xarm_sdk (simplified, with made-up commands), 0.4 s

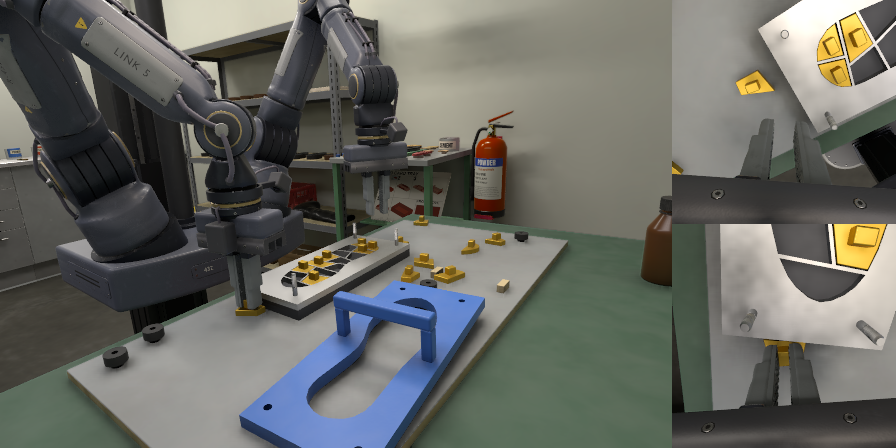R 401 -162 34, 0 0 -100, 98 20 0, 9. L 394 165 90, 0 0 -100, -57 -82 0, 17. Base. Camera 831 -477 266, -62 74 -25, 77 63 -6
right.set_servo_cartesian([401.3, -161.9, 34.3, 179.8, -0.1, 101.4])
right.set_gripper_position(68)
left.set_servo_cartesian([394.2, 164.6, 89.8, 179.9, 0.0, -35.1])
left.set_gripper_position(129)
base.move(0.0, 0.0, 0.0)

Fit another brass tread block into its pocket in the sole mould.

right.set_servo_cartesian([401.3, -161.7, 45.1, 179.8, -0.1, 101.3])
right.set_gripper_position(0)
left.set_servo_cartesian([394.3, 174.7, 90.0, 179.8, 0.0, -37.3])
base.move(0.1, 0.0, 0.0)
